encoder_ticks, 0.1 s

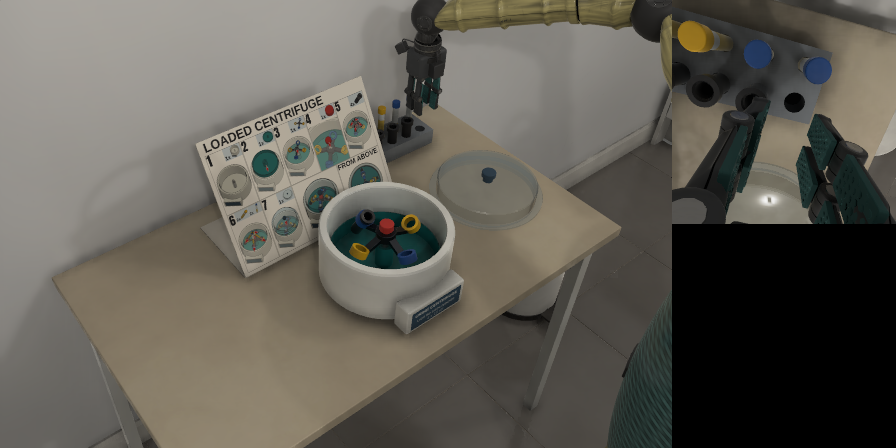R joints 124 42 35 71 124 73 32, 877 -504 134, -1 -2 -100, -36 -93 2, 36. Torso joints 507. Base. Camera 195 854 1146, 41 -60 -69, -82 -57 1
3460,2528,2441,2854,3460,2874,2410,36,507,0,0,2048

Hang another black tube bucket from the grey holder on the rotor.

3445,2502,2456,2847,3467,2873,2408,36,507,4,0,2029
